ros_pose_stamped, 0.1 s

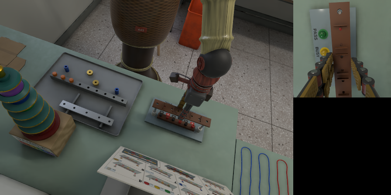R 663 197 121, -1 0 -100, 96 -26 -1, 35. Base. Camera 1016 -1 743, -53 8 -84, -6 99 13
pose: {position: {x: 0.6633, y: 0.1969, z: 0.1207}, orientation: {x: -0.795, y: -0.606, z: 0.004, w: 0.004}}
gripper: {position: 0.0353}
base: {forward: 0.0000, left: 0.0000, turn_left: 0.000}

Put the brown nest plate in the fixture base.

pose: {position: {x: 0.6625, y: 0.1959, z: 0.1156}, orientation: {x: -0.795, y: -0.606, z: 0.003, w: 0.002}}
gripper: {position: 0.0226}
